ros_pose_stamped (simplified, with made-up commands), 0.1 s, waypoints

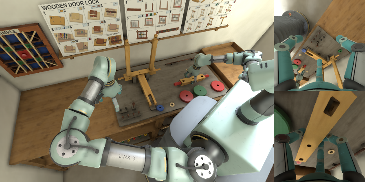R 377 -478 862, 9 -5 -99, 91 -41 10, 29, tips 0 -49 146, 10 7 142, -2 7 145. L 473 226 1169, 0 0 -100, 71 70 0, 100, tips 0 58 147, 50 -29 147, -50 -29 147. Base. Camera 133 383 1780, 40 -39 -83, -68 -73 2
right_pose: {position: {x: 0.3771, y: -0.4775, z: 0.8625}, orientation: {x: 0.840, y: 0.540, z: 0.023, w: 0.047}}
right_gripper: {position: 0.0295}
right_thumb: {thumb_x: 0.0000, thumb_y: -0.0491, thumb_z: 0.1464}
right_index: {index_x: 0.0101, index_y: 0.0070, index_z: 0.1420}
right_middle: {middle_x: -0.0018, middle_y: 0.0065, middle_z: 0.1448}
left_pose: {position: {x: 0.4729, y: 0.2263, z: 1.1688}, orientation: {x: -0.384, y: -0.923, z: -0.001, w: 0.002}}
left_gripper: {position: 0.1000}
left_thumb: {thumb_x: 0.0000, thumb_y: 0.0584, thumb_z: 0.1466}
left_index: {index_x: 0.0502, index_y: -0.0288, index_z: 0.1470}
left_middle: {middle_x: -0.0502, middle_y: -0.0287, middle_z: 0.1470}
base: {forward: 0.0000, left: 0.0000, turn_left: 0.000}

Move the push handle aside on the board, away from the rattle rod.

right_pose: {position: {x: 0.3829, y: -0.4801, z: 0.8545}, orientation: {x: 0.837, y: 0.542, z: -0.030, w: 0.063}}
right_gripper: {position: 0.0145}
right_thumb: {thumb_x: 0.0000, thumb_y: -0.0304, thumb_z: 0.1433}
right_index: {index_x: 0.0032, index_y: 0.0016, index_z: 0.1375}
right_middle: {middle_x: 0.0032, middle_y: -0.0105, middle_z: 0.1378}
left_pose: {position: {x: 0.4728, y: 0.2269, z: 1.1688}, orientation: {x: -0.384, y: -0.923, z: -0.001, w: 0.002}}
left_gripper: {position: 0.1011}
left_thumb: {thumb_x: 0.0000, thumb_y: 0.0589, thumb_z: 0.1466}
left_index: {index_x: 0.0505, index_y: -0.0289, index_z: 0.1470}
left_middle: {middle_x: -0.0505, middle_y: -0.0289, middle_z: 0.1470}
base: {forward: 0.0000, left: -0.0001, turn_left: 0.001}
